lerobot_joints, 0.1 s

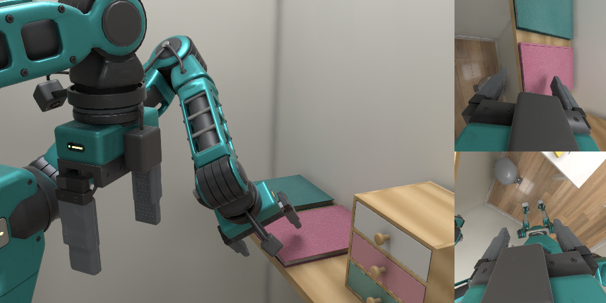R joints 143 10 -101 82 -38 98 -110, 346 8 1283, 0 0 -100, 0 -100 0, 94. L joints -31 137 32 124 -92 95 5, 387 369 1107, 12 68 -72, 76 40 51, 94. Torso joints 228. Camera 618 -336 1522, -38 86 -33, 91 40 0
{"right_j1.pos": 143.3, "right_j2.pos": 10.0, "right_j3.pos": -101.5, "right_j4.pos": 81.6, "right_j5.pos": -38.2, "right_j6.pos": 97.5, "right_j7.pos": -110.4, "right_grip.pos": 100, "left_j1.pos": -31.5, "left_j2.pos": 136.6, "left_j3.pos": 32.0, "left_j4.pos": 123.9, "left_j5.pos": -91.7, "left_j6.pos": 94.8, "left_j7.pos": 5.4, "left_grip.pos": 100, "t1.pos": 228.4}

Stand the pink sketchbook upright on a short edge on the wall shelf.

{"right_j1.pos": 143.3, "right_j2.pos": 10.0, "right_j3.pos": -101.5, "right_j4.pos": 81.6, "right_j5.pos": -38.2, "right_j6.pos": 97.5, "right_j7.pos": -110.4, "right_grip.pos": 100, "left_j1.pos": -34.2, "left_j2.pos": 136.8, "left_j3.pos": 30.0, "left_j4.pos": 124.1, "left_j5.pos": -98.2, "left_j6.pos": 92.5, "left_j7.pos": 19.3, "left_grip.pos": 100, "t1.pos": 228.5}
